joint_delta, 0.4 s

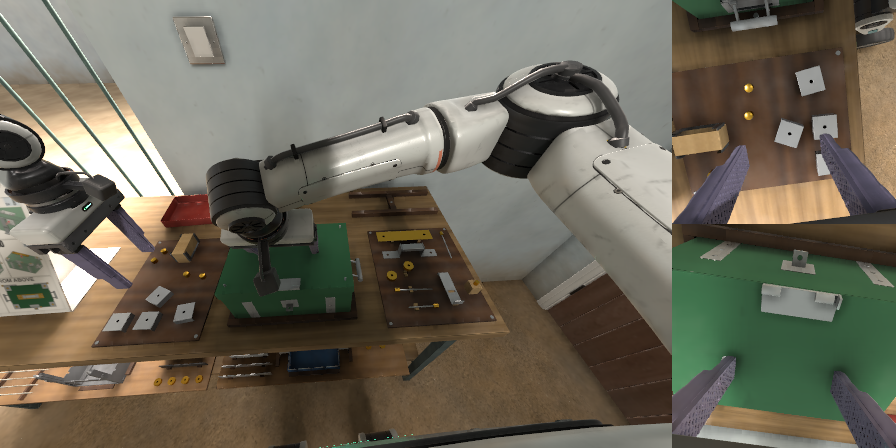R joints 101 1 -100 99 74 -84 -77, 454 65 943, 44 -2 -90, 4 100 0, 101. L joints 90 67 -85 101 91 -95 -59, 448 371 941, 0 0 -100, -100 4 0, 76. Torso joints 351. Base. Head -6 46. Camera 150 -8 1321, 69 -7 -72, -10 -99 0

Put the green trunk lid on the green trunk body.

R489503492505485511505505
